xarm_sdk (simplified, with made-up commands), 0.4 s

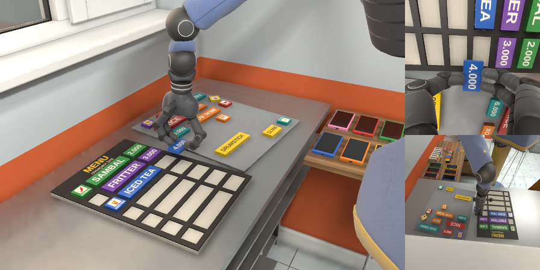R 256 -820 53, 5 -1 -100, 68 -73 4, 32, tips 0 -28 159, 15 27 160, -15 27 160. Base. Camera 494 177 661, -26 -83 -49, -95 30 0
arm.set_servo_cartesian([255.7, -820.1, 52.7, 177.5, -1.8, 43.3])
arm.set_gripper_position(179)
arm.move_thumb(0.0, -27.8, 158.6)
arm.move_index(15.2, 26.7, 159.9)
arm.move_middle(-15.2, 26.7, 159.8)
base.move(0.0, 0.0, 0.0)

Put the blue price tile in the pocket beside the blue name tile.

arm.set_servo_cartesian([306.4, -802.3, 49.8, 176.9, -2.2, 44.5])
arm.set_gripper_position(95)
arm.move_thumb(0.0, -22.0, 155.8)
arm.move_index(15.2, 23.2, 158.3)
arm.move_middle(-15.2, 23.2, 158.2)
